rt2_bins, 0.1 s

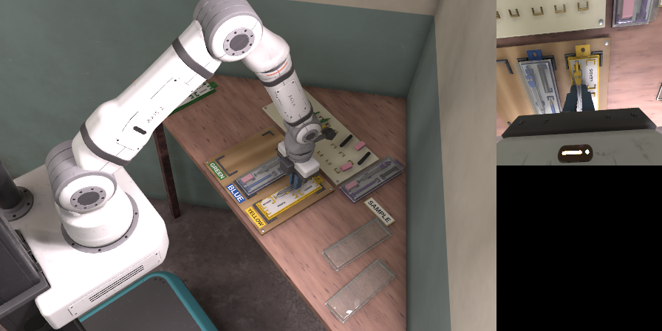R 533 -108 40, -1 0 -100, -4 -100 0, 8. Base. Camera -39 -668 1151, 36 49 -80, 80 -60 0

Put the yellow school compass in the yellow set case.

0 128 128 127 128 128 128 255 128 128 128
